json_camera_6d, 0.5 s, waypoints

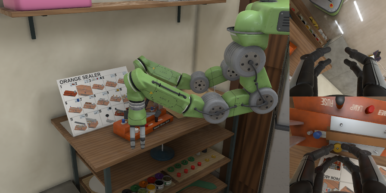R -26 65 1508, -5 91 42, -57 32 -76, 15, tips 18 -15 145, 18 16 145, -18 4 145, -18 -5 145. L -28 178 1067, 1 92 38, 4 38 -92, 35, tips 18 25 147, 18 -25 147, -18 -25 147, -18 25 147. Base. Camera 716, -1 -92 -38
{"right": {"position": [-0.026, 0.065, 1.508], "rotation": [0.820, 0.274, -0.503, -0.571, 0.321, -0.756], "gripper": 0.015, "thumb": [0.018, -0.015, 0.145], "index": [0.018, 0.016, 0.145], "middle": [-0.018, 0.004, 0.145], "ring": [-0.018, -0.005, 0.145]}, "left": {"position": [-0.028, 0.178, 1.067], "rotation": [0.999, -0.022, 0.032, 0.038, 0.380, -0.924], "gripper": 0.035, "thumb": [0.018, 0.025, 0.147], "index": [0.018, -0.025, 0.147], "middle": [-0.018, -0.025, 0.147], "ring": [-0.018, 0.025, 0.147]}, "base": [0.000, 0.000, 0.000]}

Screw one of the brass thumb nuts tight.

{"right": {"position": [-0.026, 0.062, 1.512], "rotation": [0.660, 0.346, -0.667, -0.751, 0.261, -0.607], "gripper": 0.000, "thumb": [0.018, 0.015, 0.127], "index": [0.018, -0.027, 0.115], "middle": [-0.018, -0.039, 0.109], "ring": [-0.018, 0.037, 0.110]}, "left": {"position": [-0.028, 0.178, 1.068], "rotation": [0.999, -0.023, 0.032, 0.038, 0.379, -0.925], "gripper": 0.035, "thumb": [0.018, 0.026, 0.147], "index": [0.018, -0.026, 0.147], "middle": [-0.018, -0.026, 0.147], "ring": [-0.018, 0.026, 0.147]}, "base": [0.000, 0.000, 0.000]}
